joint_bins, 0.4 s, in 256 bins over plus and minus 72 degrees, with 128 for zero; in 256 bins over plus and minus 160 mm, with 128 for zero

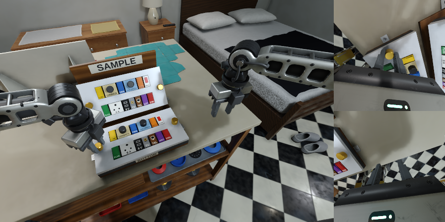R joints 78 55 -87 105 -99 85 43, 433 -248 114, 0 0 -100, 12 -99 0, 45. L joints 77 48 -97 112 75 -78 131, 387 181 63, 0 0 -100, 90 -43 0, 24. Torso joints 434. Base. Head -8 48. Camera 117 -11 505, 66 -9 -75, -14 -99 0

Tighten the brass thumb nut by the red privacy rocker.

129 122 127 127 127 128 89 104 128 128 128 128 128 128 128 33 128 128 128 128 128 128
